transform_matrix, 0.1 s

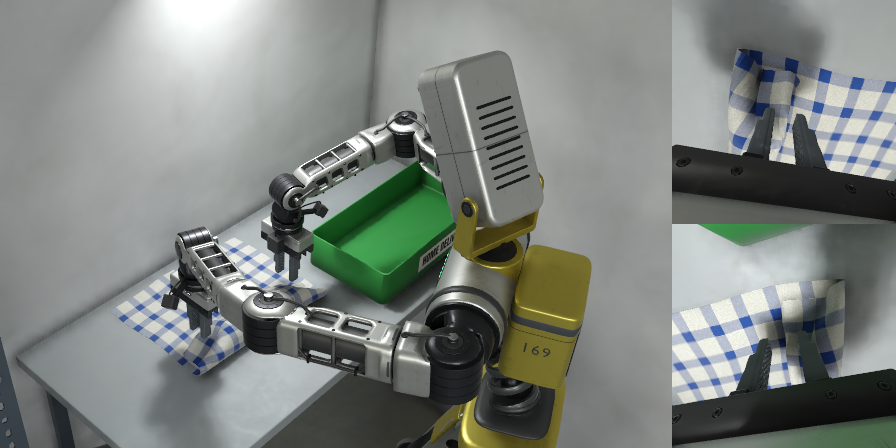R 474 -197 58, 0 0 -100, -92 39 0, 31. L 570 30 59, 0 0 -100, 92 -39 0, 22. Base. Camera -32 1127 1262, 23 -76 -60, -94 -32 5
right matrix: -0.386 -0.923 -0.003 0.474 -0.923 0.386 0.000 -0.197 0.001 0.002 -1.000 0.058; gripper: 0.031
left matrix: 0.387 0.922 0.003 0.570 0.922 -0.387 0.000 0.030 0.001 0.002 -1.000 0.059; gripper: 0.022
base: 0.000 0.000 0.000

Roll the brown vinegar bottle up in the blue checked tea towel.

right matrix: -0.381 -0.924 0.023 0.474 -0.924 0.382 0.014 -0.185 -0.021 -0.016 -1.000 0.091; gripper: 0.034
left matrix: 0.388 0.922 0.002 0.567 0.922 -0.388 0.001 0.041 0.002 0.001 -1.000 0.093; gripper: 0.030
